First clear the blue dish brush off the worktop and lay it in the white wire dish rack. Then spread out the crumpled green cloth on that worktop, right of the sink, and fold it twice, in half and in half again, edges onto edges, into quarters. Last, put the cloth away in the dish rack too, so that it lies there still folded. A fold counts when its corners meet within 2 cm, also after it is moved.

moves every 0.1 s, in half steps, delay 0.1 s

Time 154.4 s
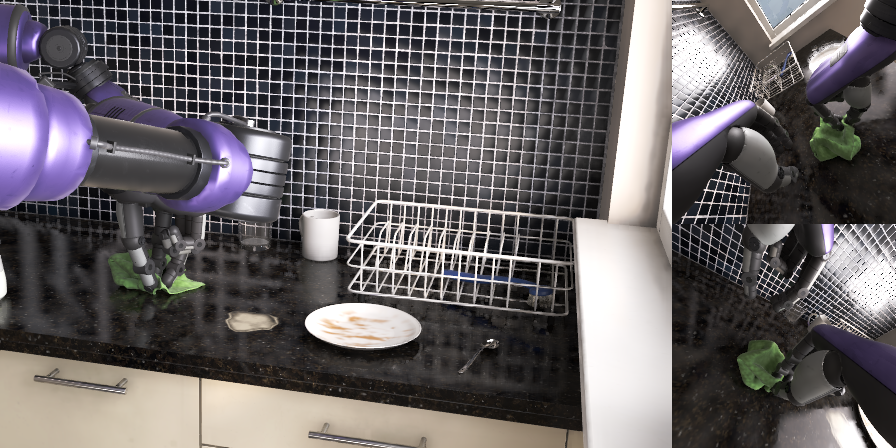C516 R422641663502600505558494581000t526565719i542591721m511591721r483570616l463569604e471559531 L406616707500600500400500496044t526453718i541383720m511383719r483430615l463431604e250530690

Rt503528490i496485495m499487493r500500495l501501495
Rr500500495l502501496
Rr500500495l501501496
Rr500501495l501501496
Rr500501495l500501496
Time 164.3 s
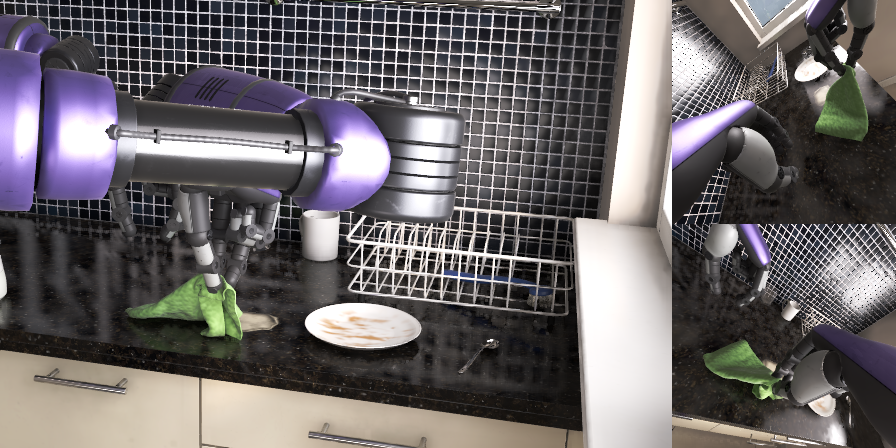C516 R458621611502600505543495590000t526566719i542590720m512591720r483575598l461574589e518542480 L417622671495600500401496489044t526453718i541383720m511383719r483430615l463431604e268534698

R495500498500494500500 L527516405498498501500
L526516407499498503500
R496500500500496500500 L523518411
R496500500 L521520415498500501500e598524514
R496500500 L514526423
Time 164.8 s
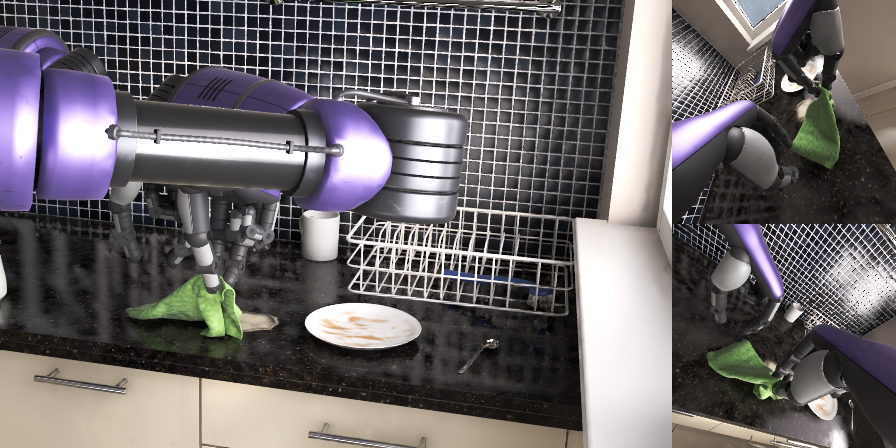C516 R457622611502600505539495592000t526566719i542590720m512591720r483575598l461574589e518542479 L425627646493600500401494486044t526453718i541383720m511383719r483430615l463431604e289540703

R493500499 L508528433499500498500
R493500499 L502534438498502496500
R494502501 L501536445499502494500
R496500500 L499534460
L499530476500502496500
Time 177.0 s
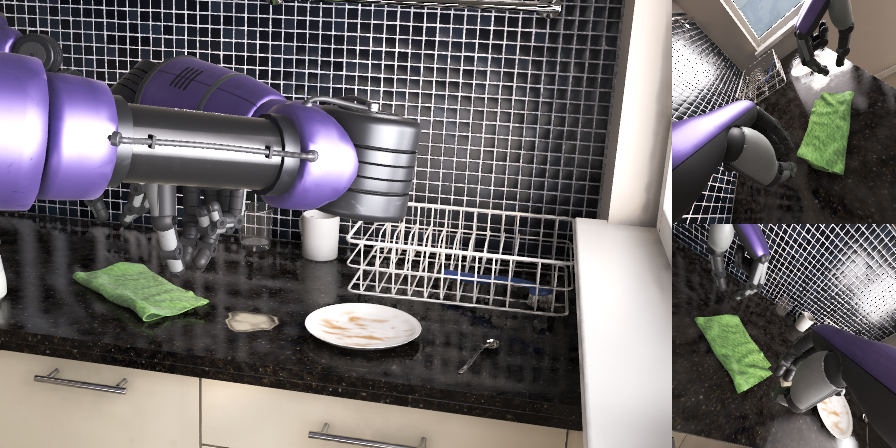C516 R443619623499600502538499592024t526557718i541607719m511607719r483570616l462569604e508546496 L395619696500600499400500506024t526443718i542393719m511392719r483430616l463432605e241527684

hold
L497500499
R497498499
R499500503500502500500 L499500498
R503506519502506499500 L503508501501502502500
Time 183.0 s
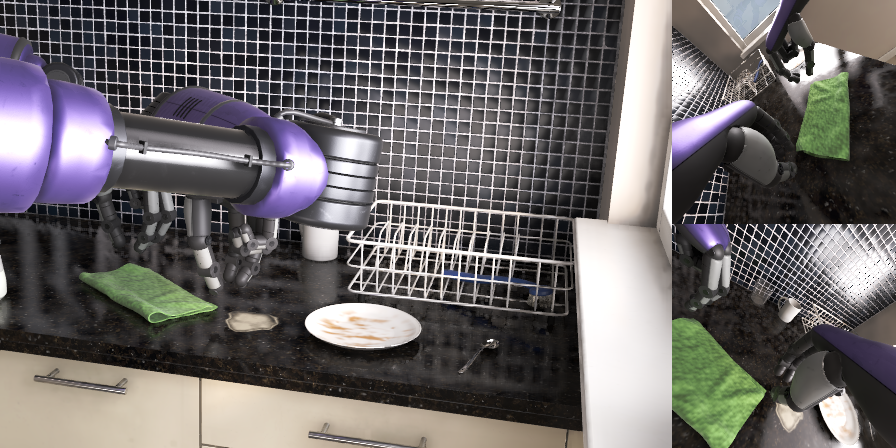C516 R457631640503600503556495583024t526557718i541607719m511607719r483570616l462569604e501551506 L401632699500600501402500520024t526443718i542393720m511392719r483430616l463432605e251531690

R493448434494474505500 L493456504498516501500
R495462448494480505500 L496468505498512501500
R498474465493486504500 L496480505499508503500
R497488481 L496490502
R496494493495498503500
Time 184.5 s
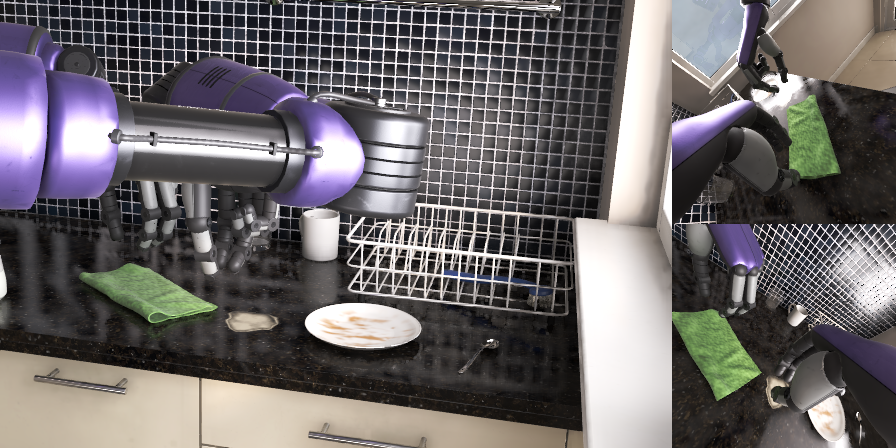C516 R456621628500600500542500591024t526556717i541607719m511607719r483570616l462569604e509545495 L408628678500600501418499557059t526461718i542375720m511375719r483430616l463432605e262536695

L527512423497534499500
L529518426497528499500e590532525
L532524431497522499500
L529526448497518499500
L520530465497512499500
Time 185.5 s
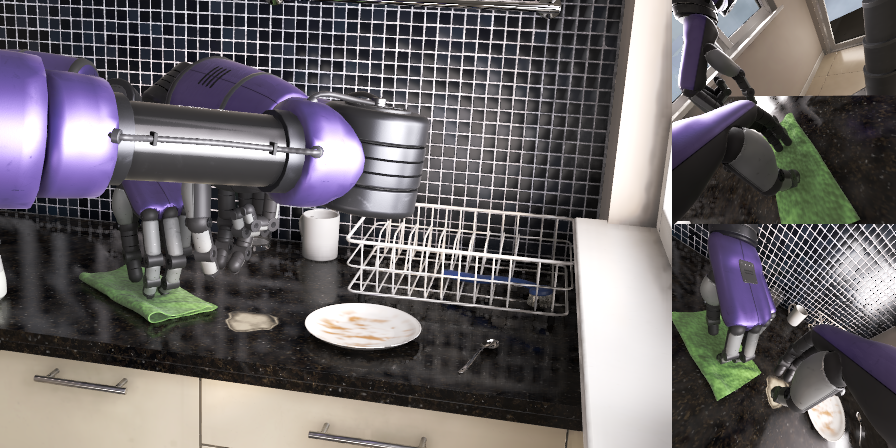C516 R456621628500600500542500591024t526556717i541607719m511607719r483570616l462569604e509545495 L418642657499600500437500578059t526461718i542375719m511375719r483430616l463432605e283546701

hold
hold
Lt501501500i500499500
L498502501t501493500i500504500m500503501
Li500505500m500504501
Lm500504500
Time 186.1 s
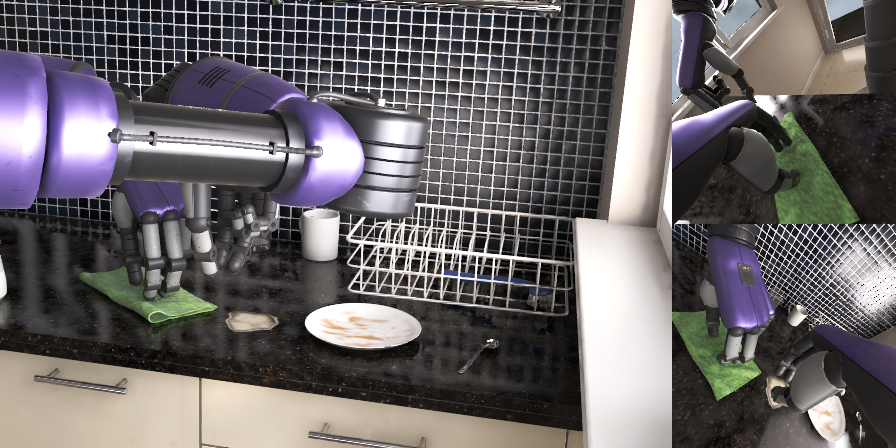C516 R456621628500600500542500591024t526556717i541607719m511607719r483570616l462569604e509545495 L418642658500600500437500578053t527457718i542378719m511377719r483430616l463432605e283546701

Lt500495500i500505500m500505500
Lt499495500i500505500m500505500
Li500505500m500505500
Lt500495500i500505500m500505500
Lt500495500i500505500m500505500
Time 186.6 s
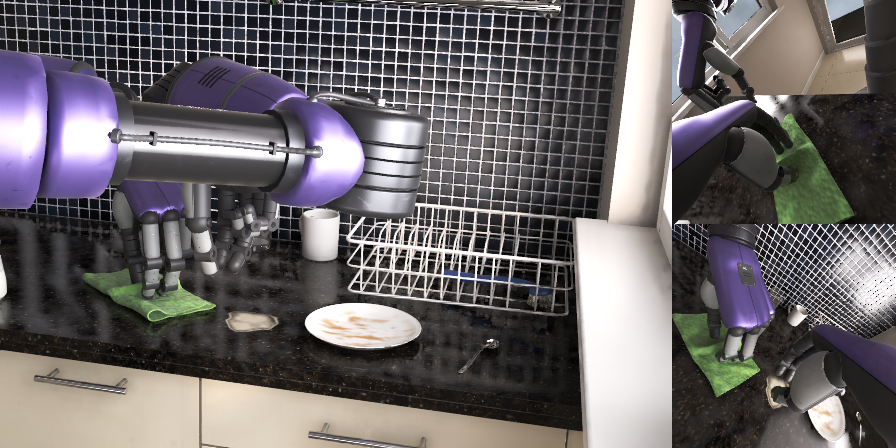C516 R456621628500600500542500591024t526556717i541607719m511607719r483570616l462569604e509545495 L418642658500600500437500578040t526451718i542385720m511384719r483430616l463432605e283546701

Lt500494500i500505500m500505500
Lt500494500i500506500m500505500
Lt500494500i500505500m500505500
Lt500494499i500506500m500505500
Lt500494499i500506500m500505500
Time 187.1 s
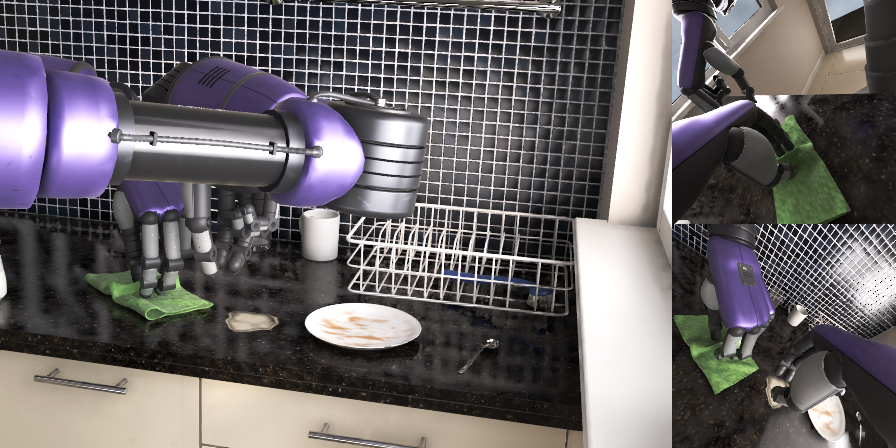C516 R456621628500600500542500591024t526556717i541607719m511607719r483570616l462569604e509545495 L418642658500600500437500578024t526443718i542393720m511392719r483430616l463432605e283546701

Lt500494500i500506500m500505500
Lt500496500i500506500m500505500
Lt500496500i500506500m500505500
Lt500494500i500506500m500505500
Li500507500m500505500
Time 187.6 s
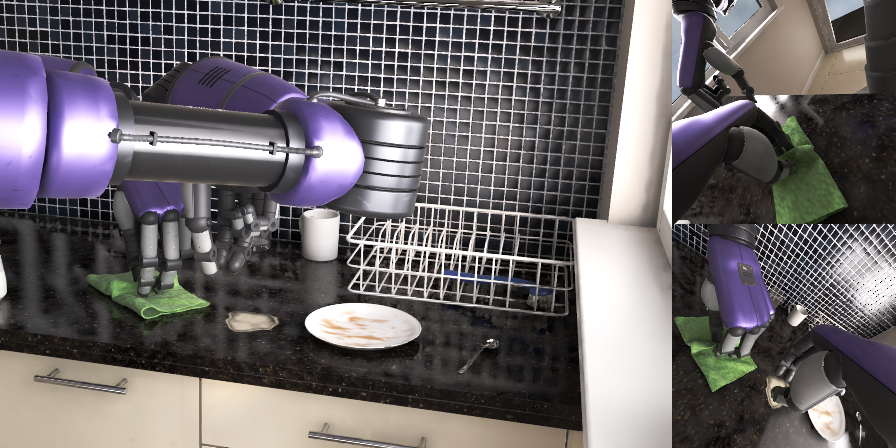C516 R456621628500600500542500591024t526556717i541607719m511607719r483570616l462569604e509545495 L418642658500600500437500578011t526437718i542402720m511399719r483430616l463432605e283546701

Lt500494500i500507500m500506500
Lt500498499i500508499m500506500
Li499508499m500507500
Li499503499m499507499
Lm499508499
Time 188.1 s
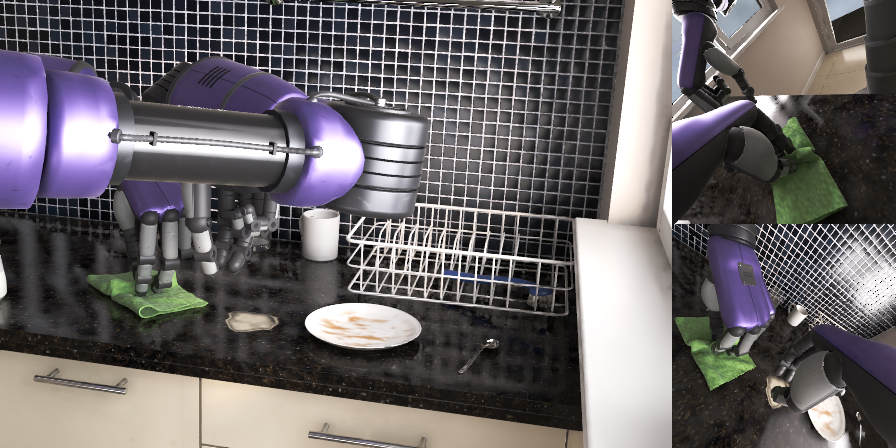C516 R456621628500600500542500591024t526556717i541607719m511607719r483570616l462569604e509545495 L418642657500600500437500578004t526438719i542409721m511406721r483430616l463432605e283546701

Lt501488497i498507498m499505497r500499498l500499498
Lt502479494i498511496m499508495r500500495l501500495
Lt503472491i497515495m499511493r500500495l501499495
Lr500500495l501499496
Lr500499495l501499496
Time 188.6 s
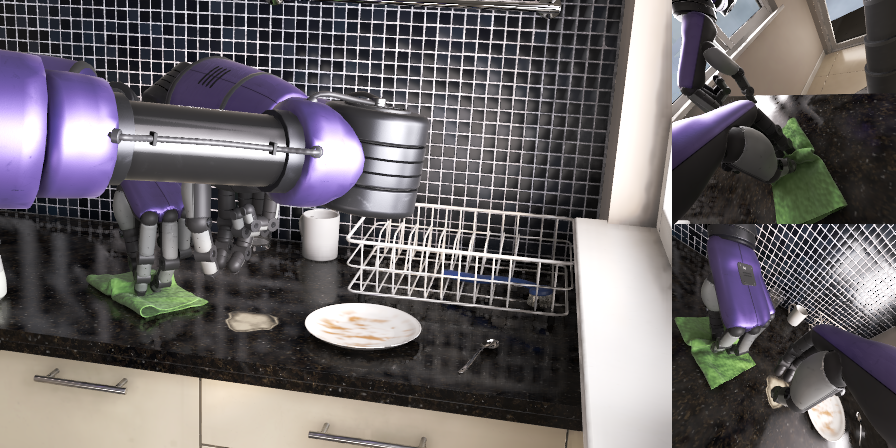C516 R456621628500600500542500591024t526556717i541607719m511607719r483570616l462569604e509545495 L418642658500600500437500578000t526436718i542411720m511408719r483430610l463431599e283546701

Lm499510495r500499495l501499496
Lr500499495l501499496
Lr500499495l500499496
Lr500499495l500499496
Lr499499495l500499496
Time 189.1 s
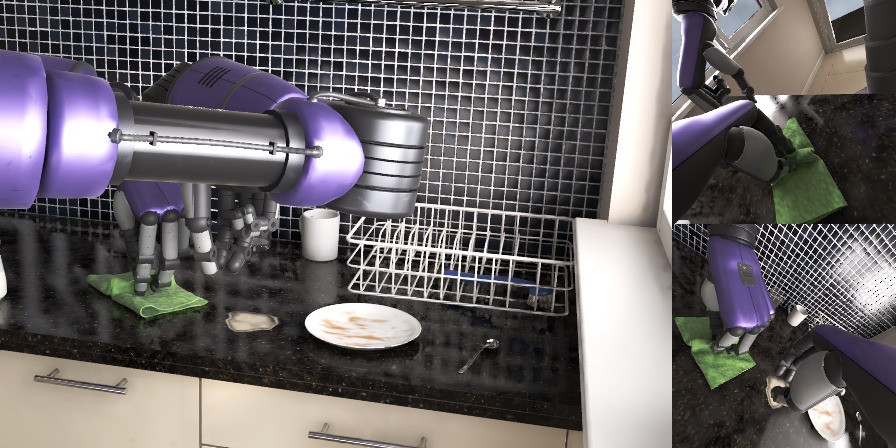C516 R456621628500600500542500591024t526556717i541607719m511607719r483570616l462569604e509545495 L418642658500600500437500577000t526436718i543411720m511408719r483429603l463429593e283546701

Lr499498496l500499497
Ll500498498
Lr499497498
Ll500499499
Lr499497499
Lr500498499
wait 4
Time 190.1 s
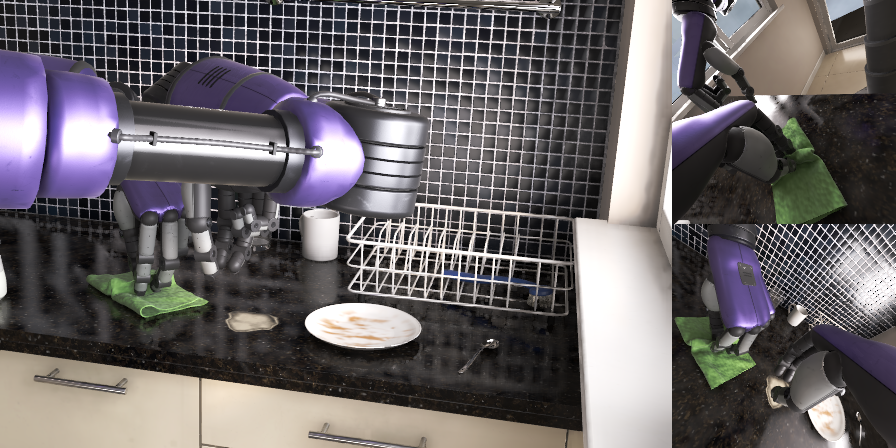C516 R456621628500600500542500591024t526556717i541607719m511607719r483570616l462569604e509545495 L418642658500600500437500577000t526436718i543411720m511408719r482425598l461427589e283546701

L497486499
L497466499
L497452499
L497444499499500498500e521492505
L498432501e519486506
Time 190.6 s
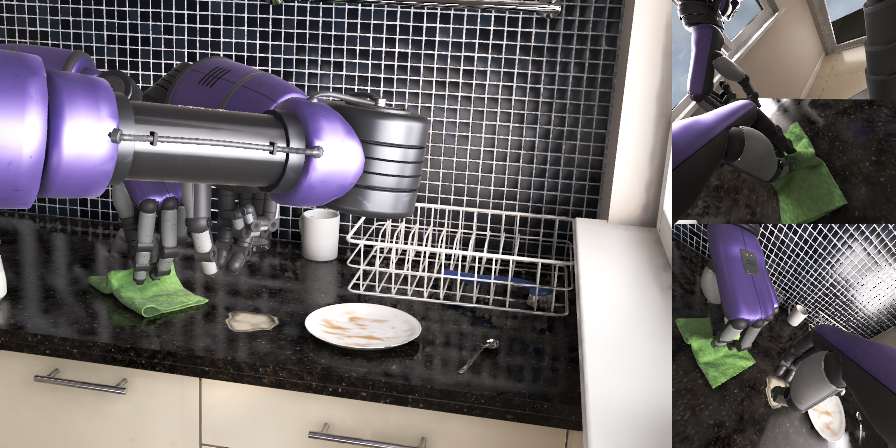C516 R456621628500600500542500591024t526556717i541607719m511607719r483570616l462569604e509545495 L418633657500600500437501577000t526436718i543411720m511409719r482425598l461427589e281543701

L498422501
L499418498498500501500
L497424499497500499500
L498442501
L498460501497500499500
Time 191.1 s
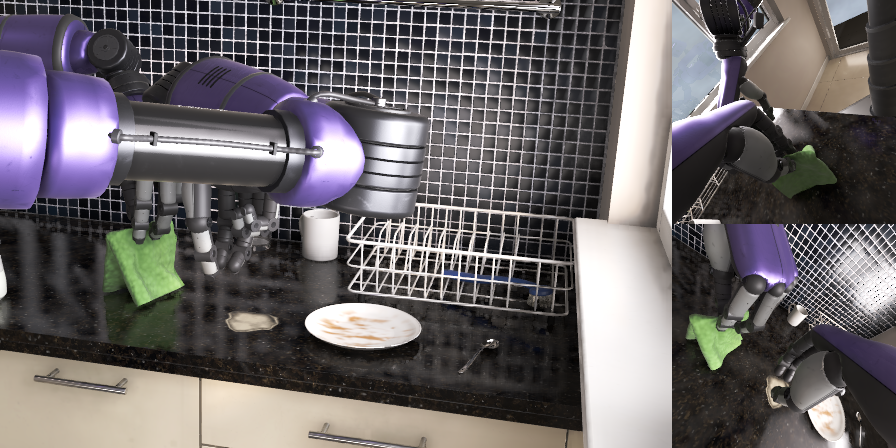C516 R456621628500600500542500591024t526556717i541607719m511607719r483570616l462569604e509545495 L418614658502600499437503577000t526435718i543411720m511409719r482425598l461427589e278538700

L499478498
hold
hold
hold
hold
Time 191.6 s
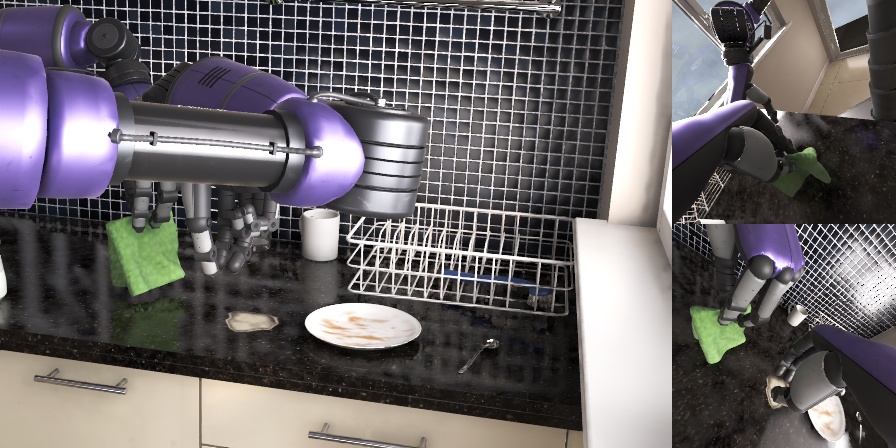C516 R456621628500600500542500591024t526556717i541607719m511607719r483570616l462569604e509545495 L418611658502600497437503577000t526435718i543411720m511409719r482425598l461427589e278538701

hold
hold
hold
hold
hold
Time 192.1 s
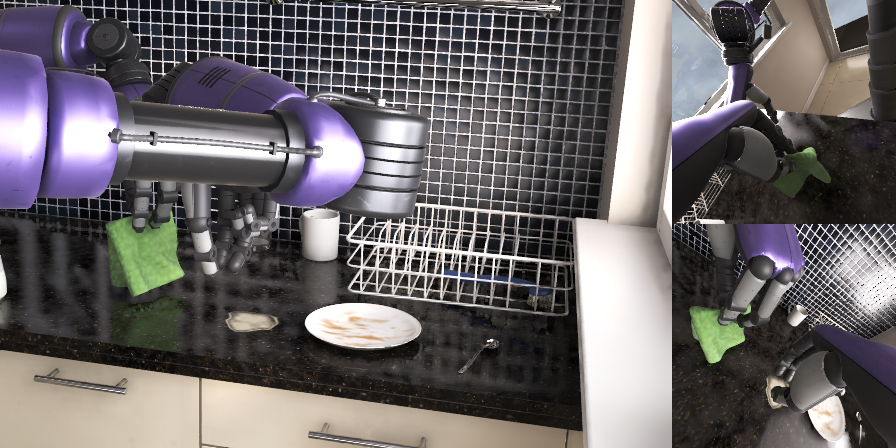C516 R456621628500600500542500591024t526556717i541607719m511607719r483570616l462569604e509545495 L418611658502600497437503577000t526435718i543411720m511409719r482425598l461427589e278538701

hold
hold
hold
hold
hold
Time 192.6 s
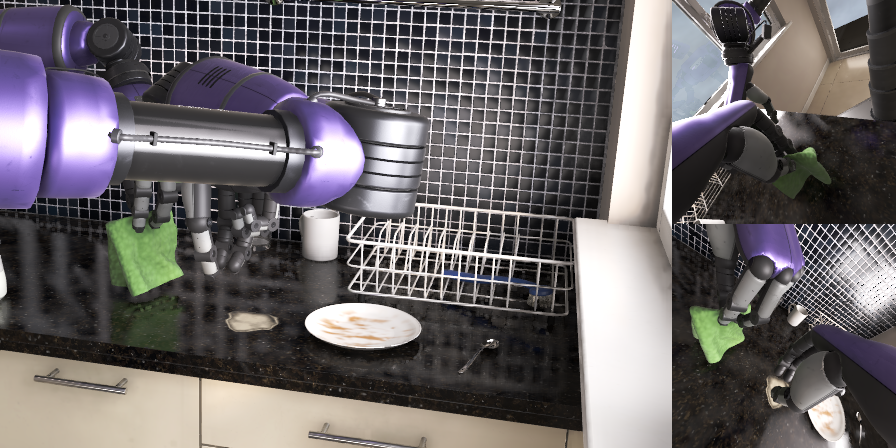C516 R456621628500600500542500591024t526556717i541607719m511607719r483570616l462569604e509545495 L418611658502600497437503577000t526435718i543411720m511409719r482425598l461427589e278538701

hold
hold
hold
hold
hold
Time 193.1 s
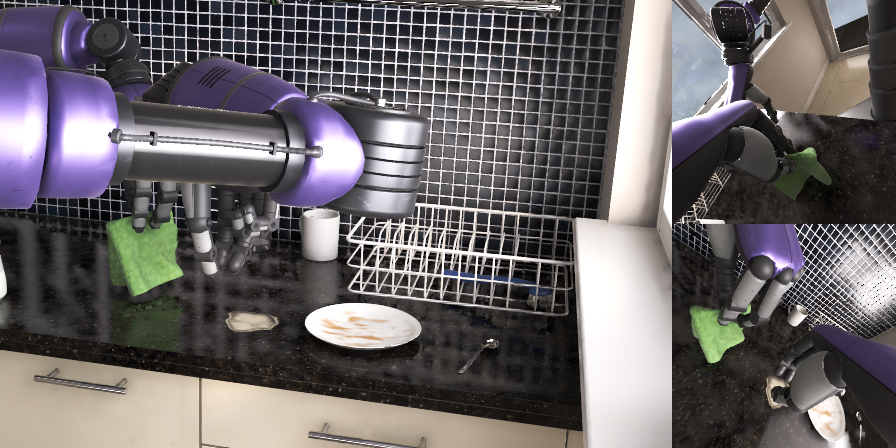C516 R456621628500600500542500591024t526556717i541607719m511607719r483570616l462569604e509545495 L418611658502600497437503577000t526435718i543411720m511409719r482425598l461427589e278538701

hold
hold
hold
hold
hold
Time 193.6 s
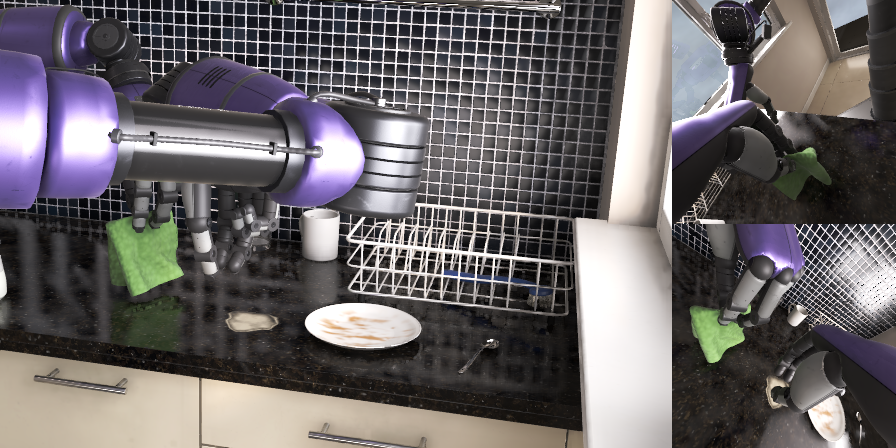C516 R456621628500600500542500591024t526556717i541607719m511607719r483570616l462569604e509545495 L418611658502600497437503577000t526435718i543411720m511409719r482425598l461427589e278538701

hold
hold
hold
hold
hold
hold
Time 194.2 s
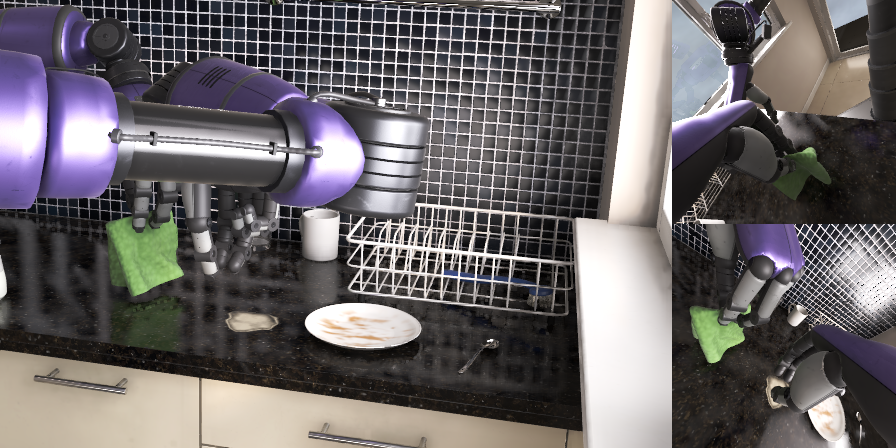C516 R456621628500600500542500591024t526556717i541607719m511607719r483570616l462569604e509545495 L418611658502600497437503577000t526435718i543411720m511409719r482425598l461427589e278538701

L496500502
L487510514495500496500
L475522529490500494500
L461530543489500492500
L454530551489500492500
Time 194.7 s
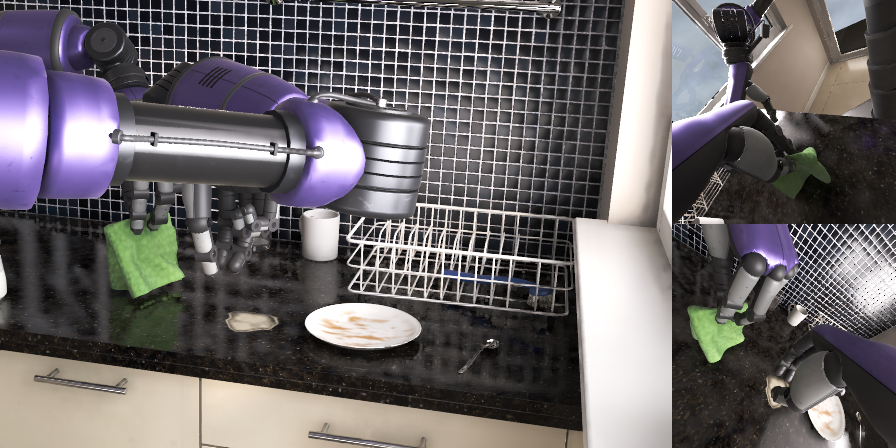C516 R456621628500600500542500591024t526556717i541607719m511607719r483570616l462569604e509545495 L415614662505600493437508577000t526435718i543411720m511409719r482425598l461427589e271538698

L452524555
L454516554497498499500
L454510554
L453508556502500504500
L452508555
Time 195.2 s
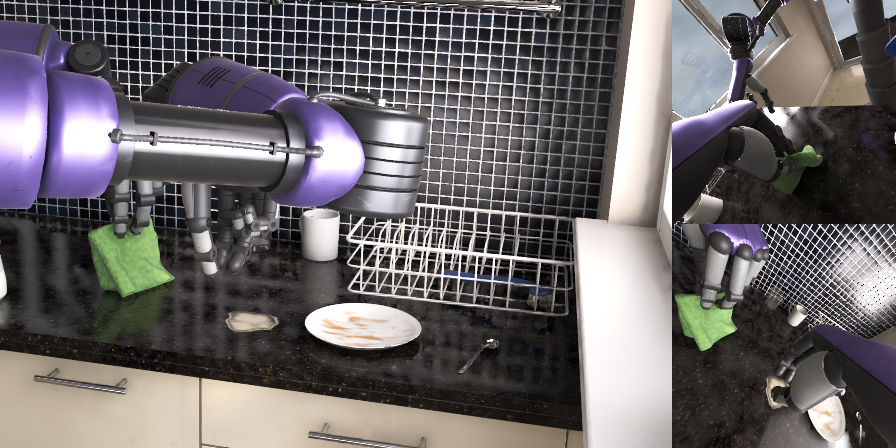C516 R456621628500600500542500591024t526556717i541607719m511607719r483570616l462569604e509545495 L403620676510599488437515576000t526435718i543411720m511409719r482425598l461427589e260535694

L454512554505500504500
L456520550505500506500
L457528547508500507500
L461536545509500509500
L461540543509500509500
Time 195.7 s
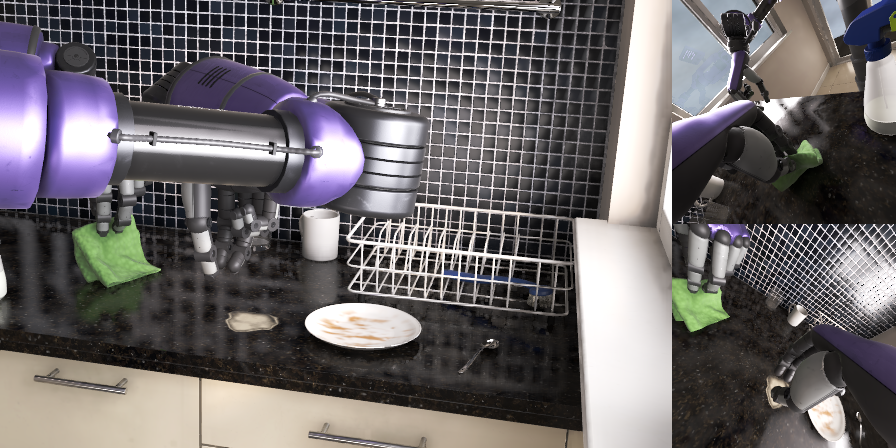C516 R456621628500600500542500591024t526556717i541607719m511607719r483570616l462569604e509545495 L391625691507599492437511577000t526435718i543411720m511409719r482425598l461427589e255533692

L463542542508500507500
L466542538508502507500
L471536531
L479524520
L488510511
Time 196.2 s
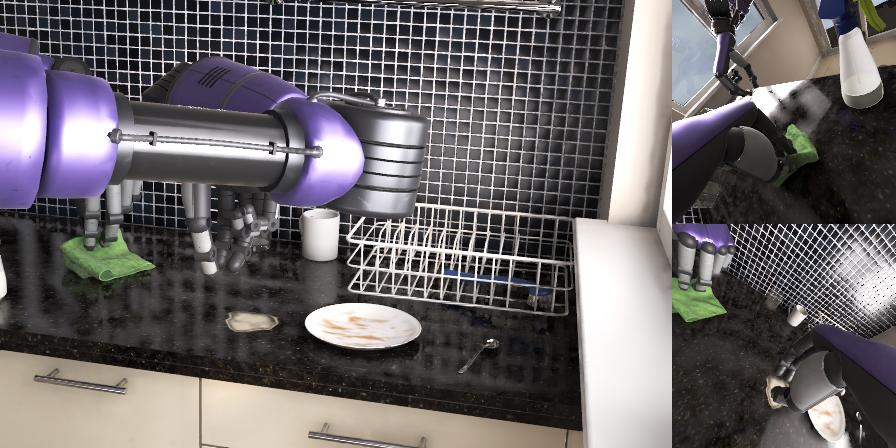C516 R456621628500600500542500591024t526556717i541607719m511607719r483570616l462569604e509545495 L382636701503600496437505578000t526435718i543411720m511409719r482425598l461427589e254534692

hold
L497498499
hold
hold
L504480491499498498500
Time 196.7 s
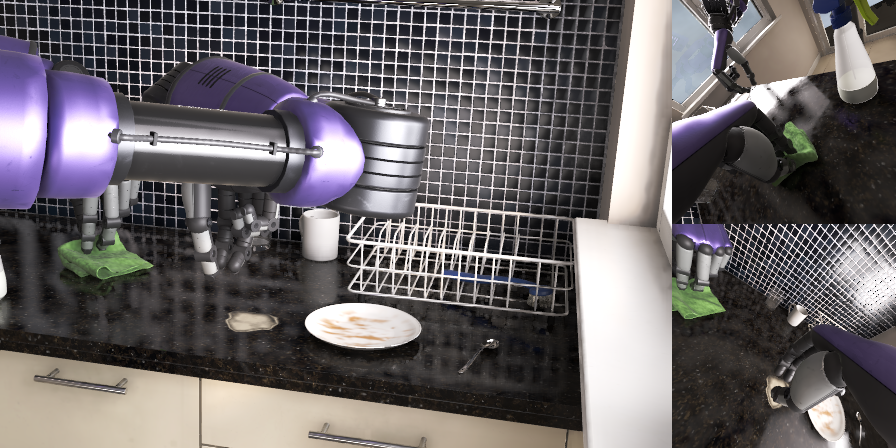C516 R456621628500600500542500591024t526556717i541607719m511607719r483570616l462569604e509545495 L381637703502600497437504578000t526435718i543411720m511409719r482425598l461427589e254534692

L511460483496496497500
L517442476495496496500
L519436472495496496500
L521434471495494496500
L524436472493494495500
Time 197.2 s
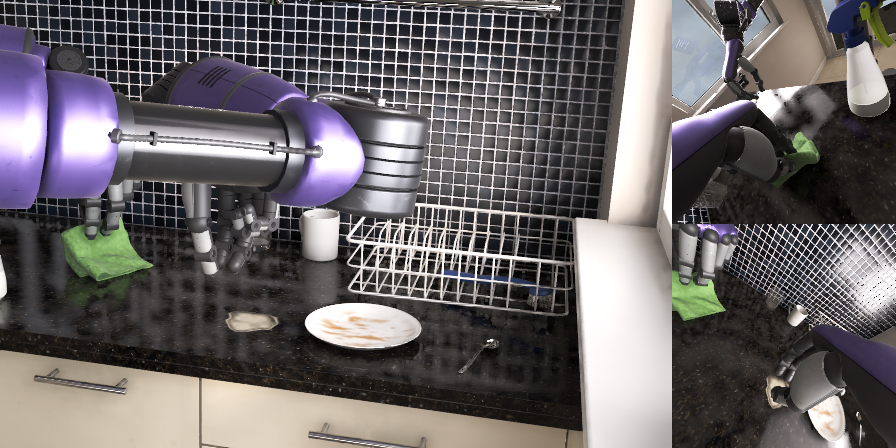C516 R456621628500600500542500591024t526556717i541607719m511607719r483570616l462569604e509545495 L386625697505600494434508575000t526435718i543411720m511409719r482425598l461427589e252531691

L533440472493496495500
L543448475492494493500
L551464478489490488500
L561478482487488480500
R497498499 L571490485484486474500e537520519
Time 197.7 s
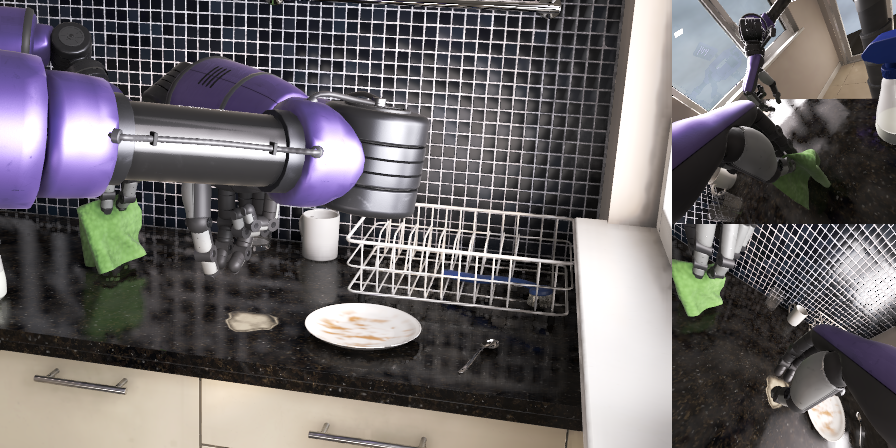C516 R456622628500600500542500591024t526556717i541607719m511607719r483570616l462569604e509545495 L398611690513598488430518569000t526435718i543411720m511409719r482425598l461427589e254532692

L583498486483484473500e545522522
L592502486484484474500t503475492e552530522
L592504486486482473500
L591504484486482473500
L589504485488482472500
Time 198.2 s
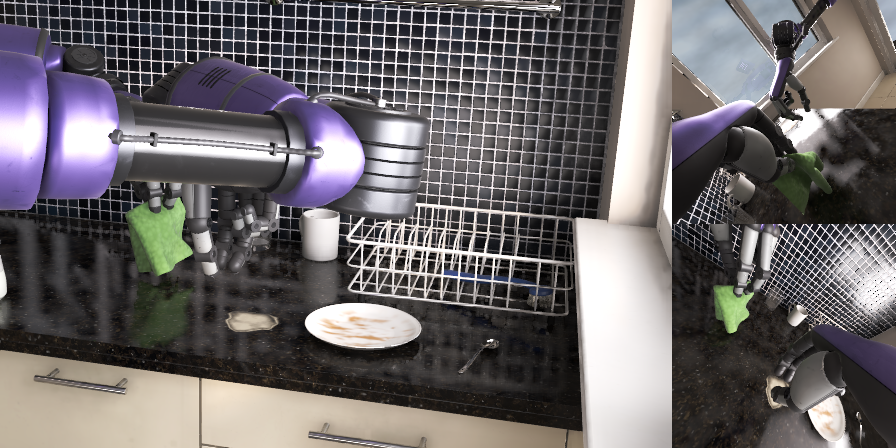C516 R456622628500600500542500591024t526556717i541607719m511607719r483570616l462569604e509545495 L423610686536591477428542555000t525434718i543411720m511408719r482425598l461427589e261537695

L593506483488482472500
L589506485486482473500
L567506490489486479500
L544504493493490483500
L534500491497490486500e535556502
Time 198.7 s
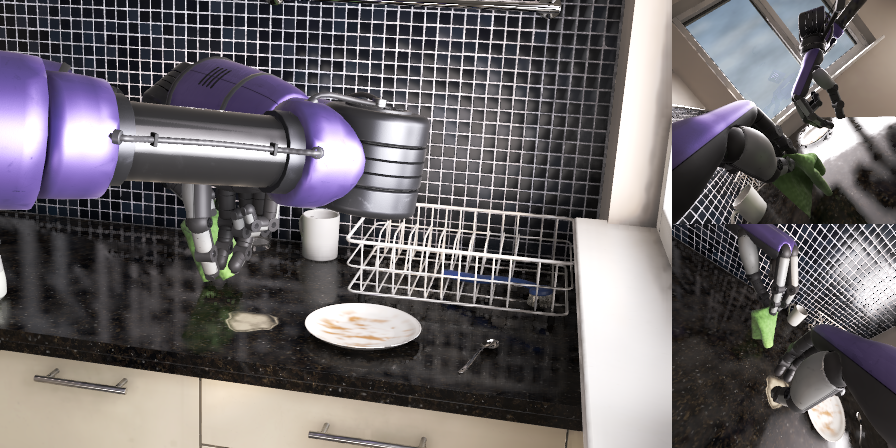C516 R456622628500600500542500591024t526556717i541607719m511607719r483570616l462569604e509545495 L447611682555579473432561540000t525433718i543410720m511407719r482425598l461427589e270546697

L534502491496490488500e533566499
L534506491494492489500e537572497
L541504492494492488500e542582494
L551504489492490484500e548598488
L557504488491488482500e552608482
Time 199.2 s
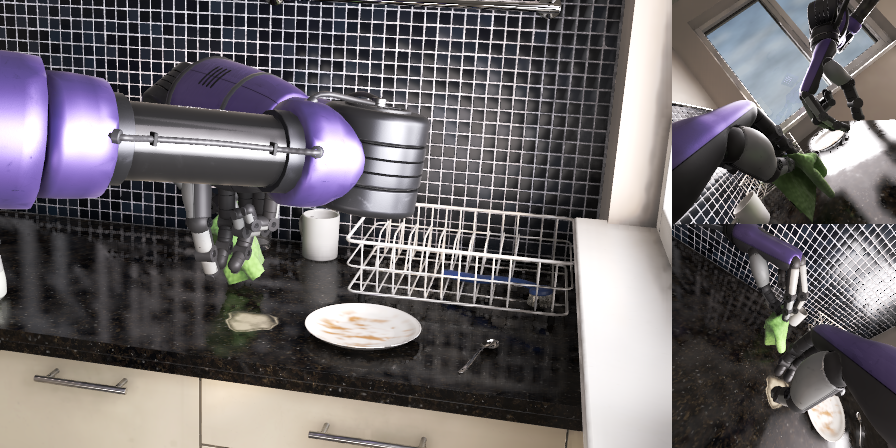C516 R456622628500600500542500591024t526556717i541607719m511607719r483570616l462569604e509545495 L458611680564572473436570532000t525433718i543410720m511407720r482425598l461427589e275562695

L563504487491488482500m499512494e559620474
L570504486490486481500e565634461
L562506485491488482500e564630455
L546504489494490485500e556608457
L527500495496492488500
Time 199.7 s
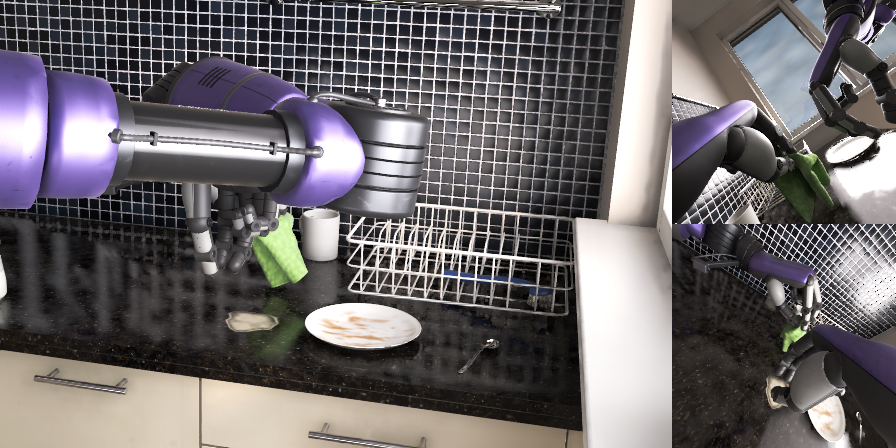C516 R456622628500600500542500591024t526556717i541607719m511607719r483570616l462569604e509545495 L476611677576559474444581519000t524433717i543410720m510407720r482425598l461427589e284589687

hold
hold
hold
hold
hold
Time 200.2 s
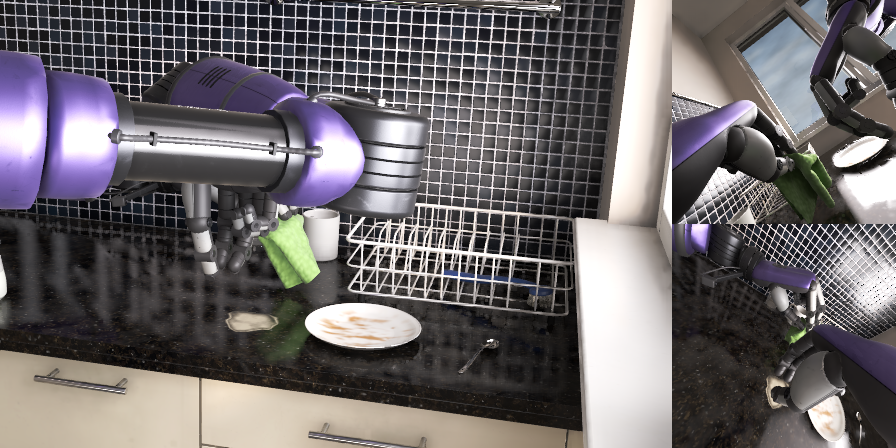C516 R456621628500600500542500591024t526556717i541607719m511607719r483570616l462569604e509545495 L479611677579556475447583517000t524433717i543410720m510407720r482425598l461427589e285593685

hold
hold
hold
hold
hold
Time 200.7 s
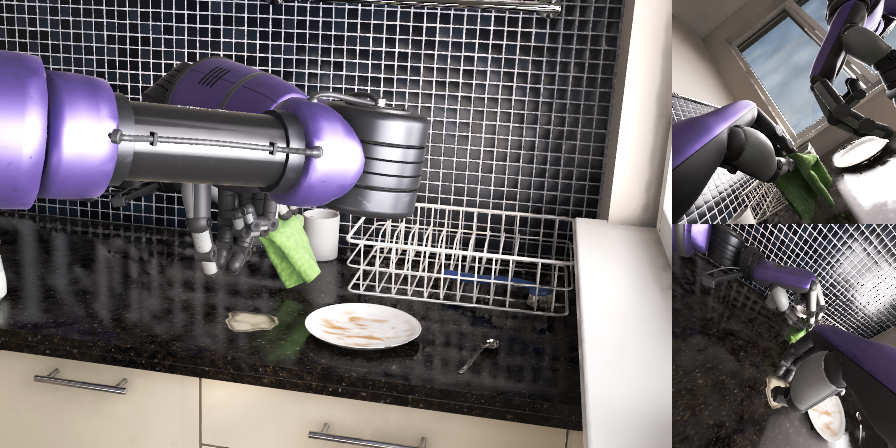C516 R456621628500600500542500591024t526556717i541607719m511607719r483570616l462569604e509545495 L479611677579556475447583517000t524433717i543410720m510407720r482425598l461427589e285593685

hold
hold
hold
hold
hold
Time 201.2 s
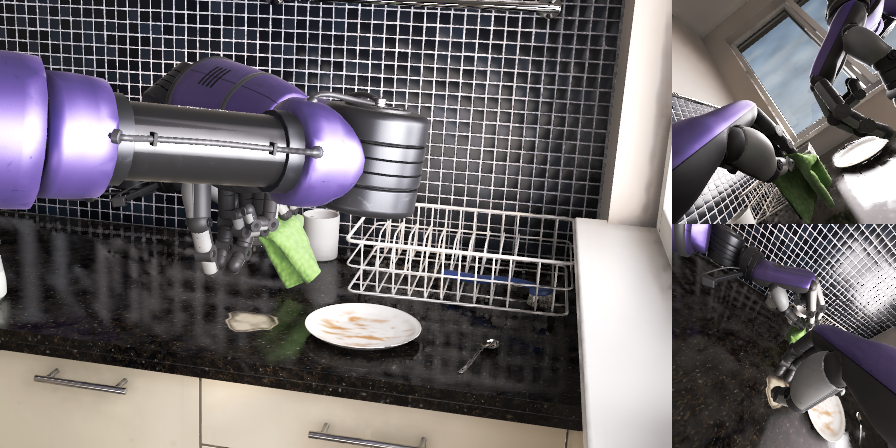C516 R456621628500600500542500591024t526556717i541607719m511607719r483570616l462569604e509545495 L479611677579556475447583517000t524433717i543410720m510407720r482425598l461427589e285593685

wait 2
L481510503e515522490
L465524507e501536477
L452534512e491548466
L447534514e490554460
L445532515e489554458
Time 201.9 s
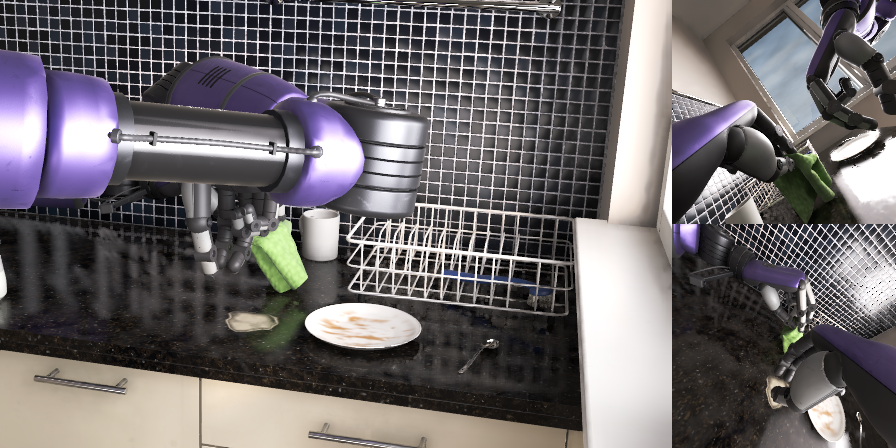C516 R456622628500600500542500591024t526556717i541607719m511607719r483570616l462569604e509545495 L470617679579556476447583517000t524433717i543410720m510407720r482425598l461427589e278600678

L443530516e492550459
L442528514e495548460
L443528516e498548458
L443530516e500542462
L443530516e498526474
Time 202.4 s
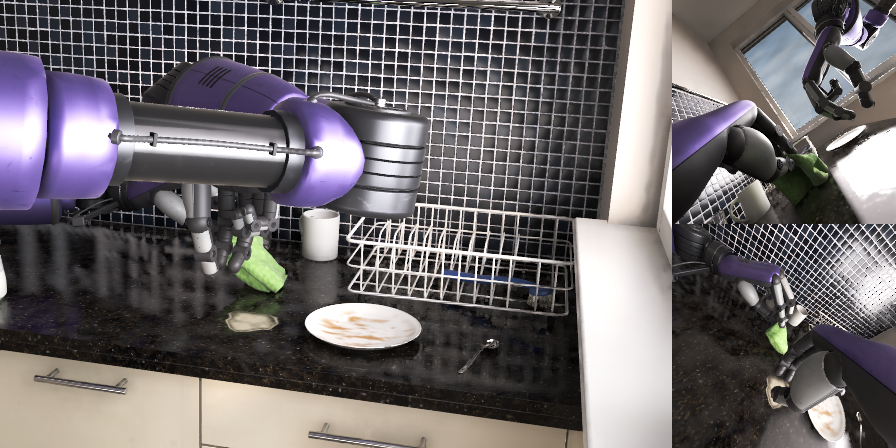C516 R456621628500600500542500591024t526556717i541607719m511607719r483570616l462569604e509545495 L455624684580556476447583517000t524433717i543410720m510407720r482425598l461427589e269611665

L442528514e495516482
L445526515499502503500e501520479
L453524513500502504500e504516487
L463518508e507504501
L479510504e515498510
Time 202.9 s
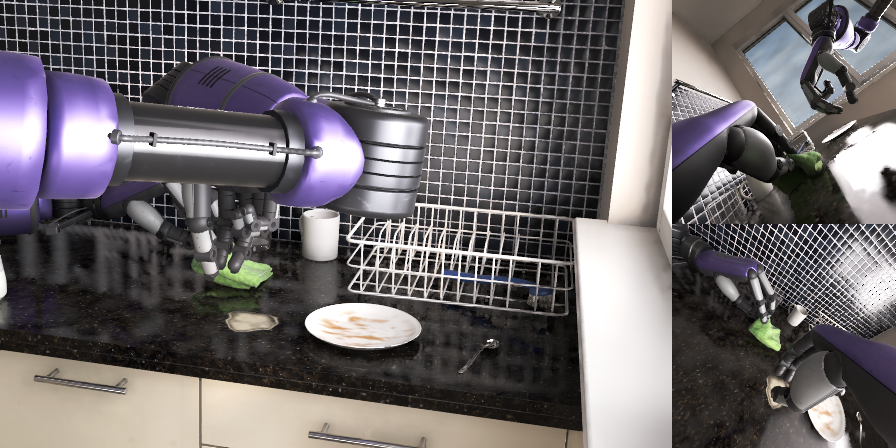C516 R456622628500600500542500591024t526556717i541607719m511607719r483570616l462569604e509545495 L441630689579556476446583517000t524433717i543410720m510407720r482425598l461427589e262614658

L491502500499502503500e523498513
hold
hold
hold
hold
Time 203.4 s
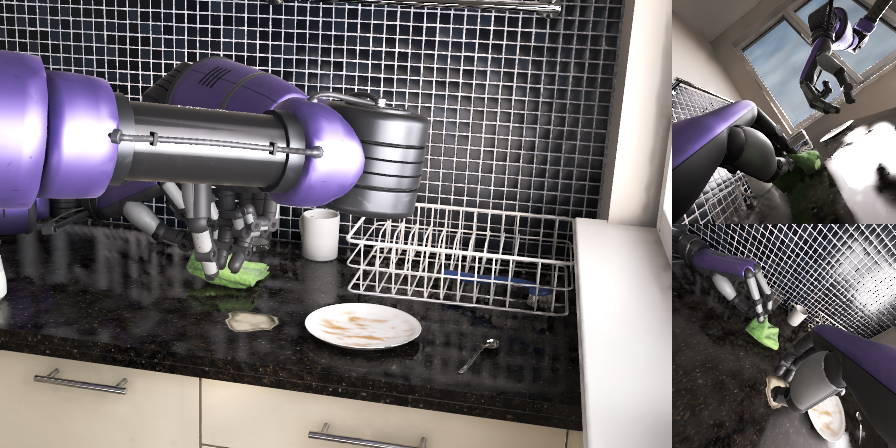C516 R456622628500600500542500591024t526556717i541607719m511607719r483570616l462569604e509545495 L441631689578557475445582517000t524433717i543410720m510407720r482425598l461427589e262614659

L497502499502500508500
L497504499504500516500
L494504501508500523500
L491508500511500530500
L491506500511498530500
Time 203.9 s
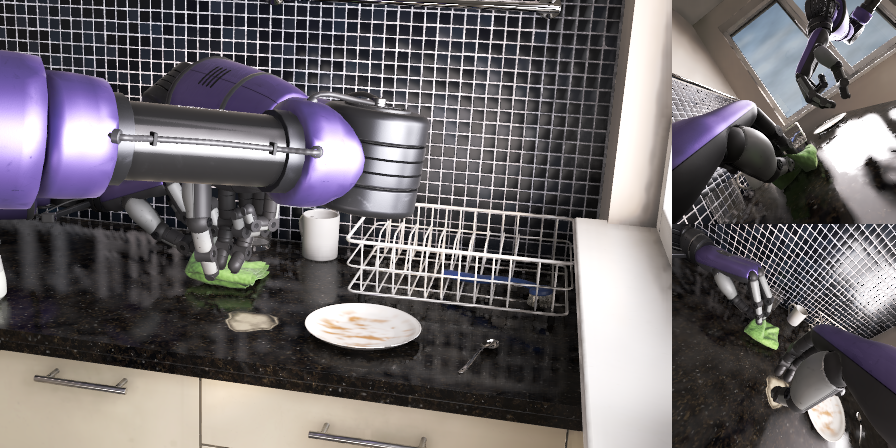C516 R456621628500600500542500591024t526556717i541607719m511607719r483570616l462569604e509545495 L440634689567571477432571521000t524433718i543411720m510407720r482425598l461427589e259599670

L489506501512498528500t504476492
L489506501509500522500
L490502503507500514500e525454539
hold
L494496501502498499500
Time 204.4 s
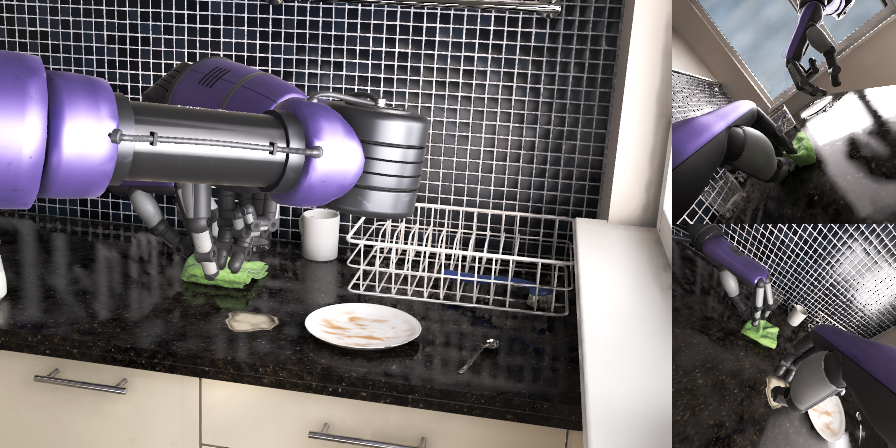C516 R456622628500600500542500591024t526556717i541607719m511607719r483570616l462569604e509545495 L438637690553583483421556525000t524433718i543411720m510408719r482425598l461427589e258580682

hold
hold
hold
Lt504479493i496510496m500509495r500500501l501501501
Lt503490497i499496500m500500498r500504505l502503504
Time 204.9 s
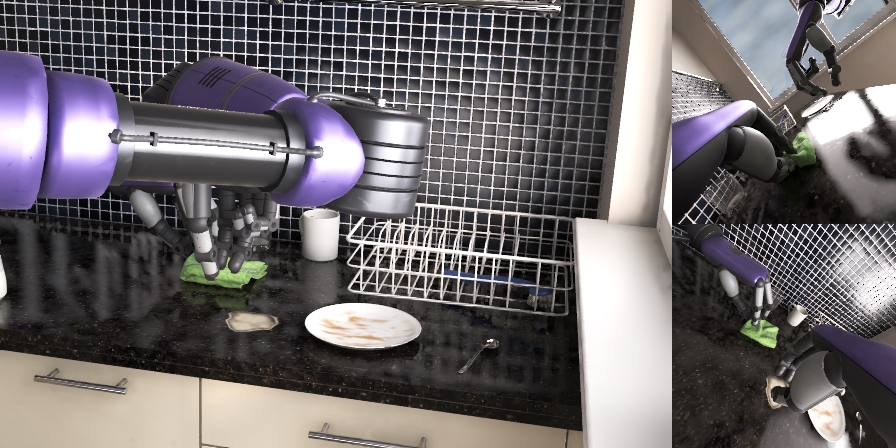C516 R456621628500600500542500591024t526556717i541607719m511607719r483570616l462569604e509545495 L438637690553583483421556525000t524433718i543411720m511408719r483425598l461427589e258580681

Lt502503499i497497497m500491499r500502509l501502508
Lt502508500i499486501m500488500r500503510l501503509
Lt502511501i500483501m500489501
Lt502509501i501486500r500500503l500500503
Lt500503500i500497499m500499500r500500504l501500503
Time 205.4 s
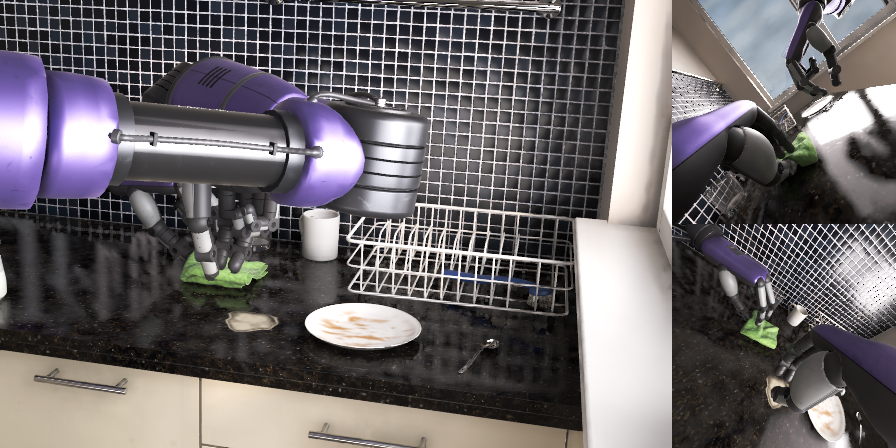C516 R456621628500600500542500591024t526556717i541607719m511607719r483570616l462569604e509545495 L438637690553583483421556525023t526442718i541392720m511394720r483429609l462431599e258580681

Lt500499500i500503499l501500503
Lr500500504l501500503
Lr500501503l501501502
Ll501501502
Lr500501502
hold
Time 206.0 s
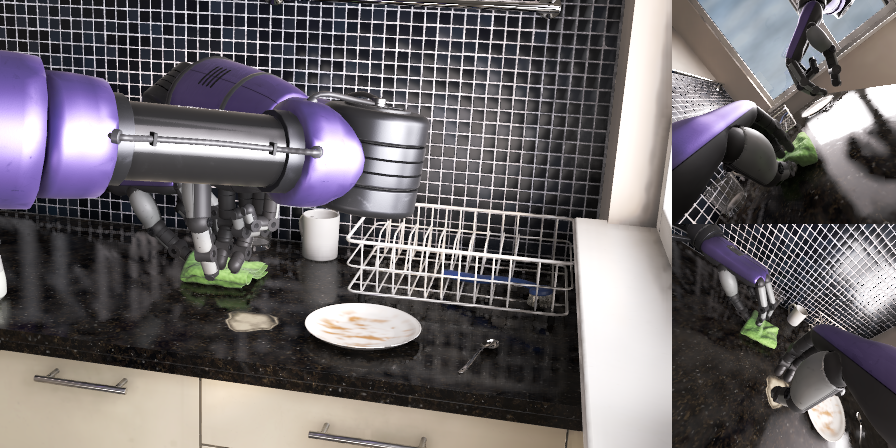C516 R456621628500600500542500591024t526556717i541607719m511607719r483570616l462569604e509545495 L438637690553583483421556525021t526442718i541395719m511395719r483430616l463432604e258580681

hold
hold
L495498498
L493498499
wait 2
L497498499
L496496500501500502500
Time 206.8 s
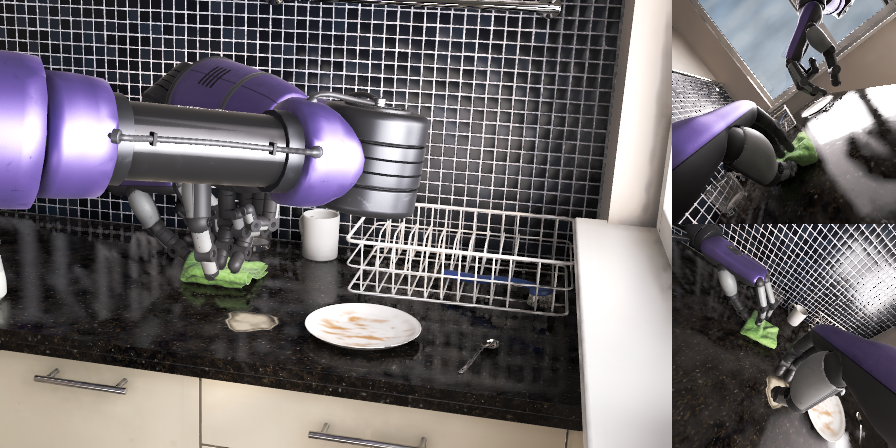C516 R456621628500600500542500591024t526556717i541607719m511607719r483570616l462569604e509545495 L438637690553583483421556525021t526442718i541395719m511395719r483430616l463432604e257580681

L489486501503500505500
L486474503504500512500
L485470501506500515500
L486470503507500517500
L485470501507500521500e534468527
